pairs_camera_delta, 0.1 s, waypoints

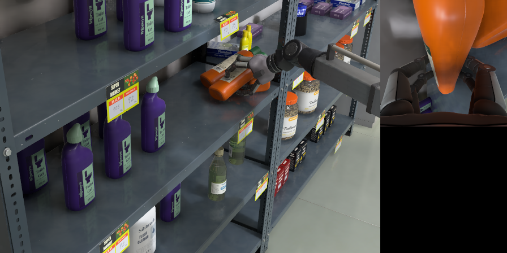R 146 -153 1810, -72 27 64, 53 81 25, 45, tips 19 -31 146, 18 29 145, -18 33 146, -18 -28 145. Camera 1617, 3 -87 -49

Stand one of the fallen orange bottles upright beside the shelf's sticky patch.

position x=-28 y=-8 z=-32 rotation rx=+11.8 ry=-2.8 rz=-2.2 grip=-15 thumb thumb_x=+0 thumb_y=+24 thumb_z=-8 index index_x=+0 index_y=-33 index_z=-13 middle middle_x=+0 middle_y=-37 middle_z=-14 ring ring_x=+0 ring_y=+31 ring_z=-13
